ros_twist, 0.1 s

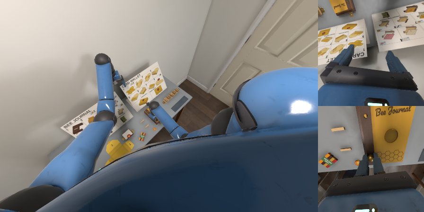R 418 -117 72, 0 0 -100, 47 -88 0, 17. L 642 81 337, 0 0 -100, 0 100 0, 94. Base. Camera 90 -23 951, 43 -17 -89, -37 -93 0

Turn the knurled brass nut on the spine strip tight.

right_twist: {linear: {x: 0.011, y: 0.006, z: 0.000}, angular: {x: -0.07, y: 0.03, z: 1.68}}
right_gripper: {position: 0.032}
left_twist: {linear: {x: 0.000, y: 0.000, z: 0.000}, angular: {x: 0.00, y: 0.00, z: 0.00}}
left_gripper: {position: 0.094}
cmd_vel: {linear: {x: 0.000, y: 0.000}, angular: {z: 0.00}}
